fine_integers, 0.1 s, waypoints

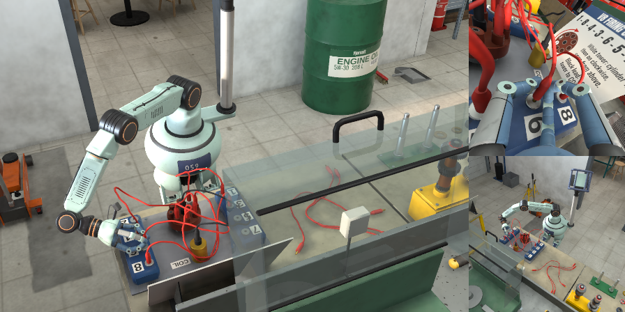R 476 -309 104, 48 84 -27, 87 -50 0, 7, tips 0 -17 146, 6 6 143, -6 7 142. Base. Camera 1617 -423 1280, -74 29 -60, 38 92 -3
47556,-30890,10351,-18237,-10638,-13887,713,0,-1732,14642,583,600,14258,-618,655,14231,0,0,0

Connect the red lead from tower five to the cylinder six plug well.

47391,-31473,10043,-18252,-10627,-13873,0,0,-248,13919,-215,-146,13673,128,-80,13721,-1,9,2
